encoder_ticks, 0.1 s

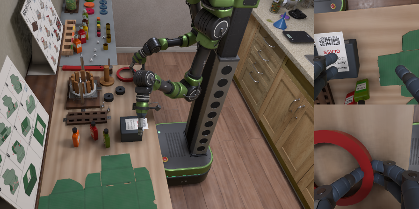R joints -18 -31 124 -18 -47 -155, 361 -163 22, 16 0 -99, -99 0 -16, 10, tips 0 -12 145, 12 15 146, -12 15 146. L joints 25 2 126 -32 -101 -139, 407 434 176, 0 0 -100, 18 98 0, 90, tips 0 54 146, 12 -53 147, -12 -52 146. Torso joints 687. Base. Camera 555 1306 1170, -17 -70 -69, -98 16 9
1843,1697,3464,1840,1510,281,10,0,-12,145,12,15,146,-12,15,146,2329,2074,3486,1679,900,465,90,0,54,146,12,-53,147,-12,-52,146,687,0,0,2048

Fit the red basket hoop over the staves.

1843,1696,3464,1840,1510,281,0,0,12,132,12,-6,138,-12,-4,138,2329,2074,3485,1679,900,465,90,0,54,146,12,-52,147,-12,-53,146,687,0,0,2048
